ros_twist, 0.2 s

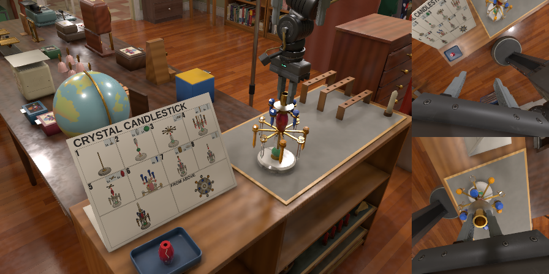R 545 8 250, 0 0 -100, 97 -25 0, 27. L 399 302 570, 0 0 -100, -82 -58 0, 62. Camera 132 850 728, 54 -63 -56, -76 -65 -1

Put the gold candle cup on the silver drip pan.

right_twist: {linear: {x: -0.004, y: 0.000, z: 0.000}, angular: {x: -0.02, y: -0.02, z: -2.08}}
right_gripper: {position: 0.022}
left_twist: {linear: {x: 0.000, y: 0.000, z: 0.000}, angular: {x: 0.00, y: 0.00, z: 0.00}}
left_gripper: {position: 0.062}
